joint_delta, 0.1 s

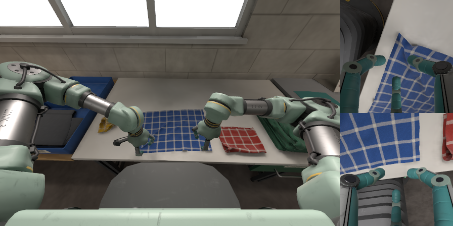R joints 78 42 -87 132 -137 112 3, 362 -161 929, 0 0 -100, -65 -76 0, 47, tips 0 -32 147, 27 16 146, -27 15 146. L joints 98 31 -123 131 93 -75 -3, 358 135 883, 4 -1 -100, 60 80 1, 46, tips 0 31 147, 27 -16 146, -27 -16 146. Torso joints 397. Base. Head 0 49. Camera 104 0 1429, 66 0 -75, 0 -100 0

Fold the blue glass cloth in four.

R484480518489486529605501t500500500i501500500m499500500 L516494514450536502392501t500500500i501500500m499500500 B500500500
